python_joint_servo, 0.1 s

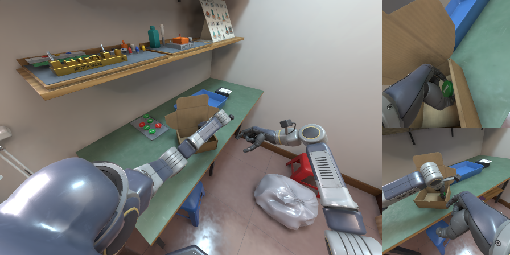R joints 9 59 -37 60 79 -77 4, 566 54 190, -45 55 -70, 78 63 0, 41, tips 15 8 124, 15 85 126, 7 43 75, -10 40 66, -21 39 60. L joints 10 57 -33 48 -9 -90 70, 661 278 51, -6 3 -100, -51 -86 0, 25, tips 15 -19 124, 15 -73 125, 7 -45 63, -10 -43 56, -22 -42 51. Torso joints 556. Base. Head 31 40. Camera 108 45 626, 65 40 -65, 52 -85 0
right.servo_j([0.162, 1.034, -0.639, 1.044, 1.382, -1.348, 0.068])
right.gripper.move(0.041)
right.move_thumb(0.015, 0.008, 0.124)
right.move_index(0.015, 0.085, 0.126)
right.move_middle(0.007, 0.043, 0.075)
right.move_ring(-0.010, 0.040, 0.066)
right.move_little(-0.021, 0.039, 0.060)
left.servo_j([0.169, 0.990, -0.569, 0.834, -0.162, -1.574, 1.213])
left.gripper.move(0.025)
left.move_thumb(0.015, -0.019, 0.124)
left.move_index(0.015, -0.073, 0.125)
left.move_middle(0.007, -0.045, 0.063)
left.move_ring(-0.010, -0.043, 0.056)
left.move_little(-0.022, -0.042, 0.051)
torso.move(0.556)
base.move(0.000, 0.000, 0.000)
head.move(0.548, 0.706)

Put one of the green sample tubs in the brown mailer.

right.move_middle(0.007, 0.043, 0.074)
left.servo_j([0.162, 0.966, -0.572, 0.805, -0.171, -1.528, 1.238])
left.gripper.move(0.010)
left.move_thumb(0.016, -0.032, 0.122)
left.move_index(0.017, -0.059, 0.122)
left.move_little(-0.021, -0.041, 0.051)
